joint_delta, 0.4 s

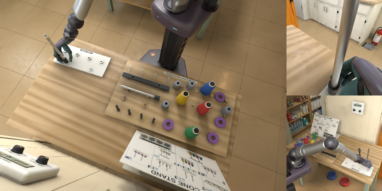R joints 51 63 26 80 -25 -2 35, 657 -300 41, 35 34 -87, 69 -73 -1, 38, tips 15 20 124, 21 73 126, 4 73 125, -12 74 121, -28 75 109. Torso joints 754. Base. Camera 764 361 871, -27 -20 -94, -65 76 2

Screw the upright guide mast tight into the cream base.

R667657802399360710246489t500505500i500493499m500495500r500496500l500495500 B500500500
